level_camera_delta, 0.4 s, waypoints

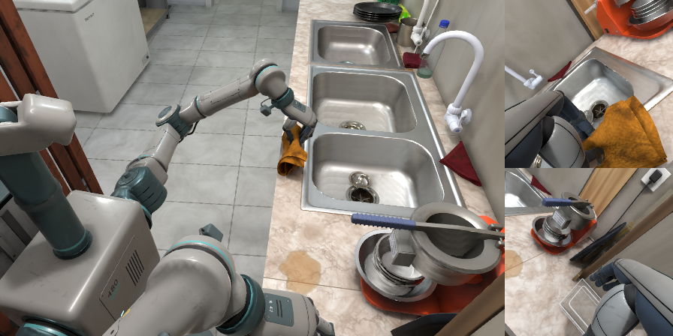R 45 513 176, -1 100 -1, 100 1 3, 93, tips 15 -10 122, 21 103 119, 4 105 123, -13 105 119, -28 102 98. L 142 643 752, 0 100 -1, -98 1 18, 8, tips 15 -25 121, 21 -47 119, 5 -48 123, -13 -48 120, -27 -50 106. Camera 725, 0 71 71, 100 0 0

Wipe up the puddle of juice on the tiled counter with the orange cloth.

R500500500 L503494417500527500492t504466486i498516492m500511494r500501500l500500500
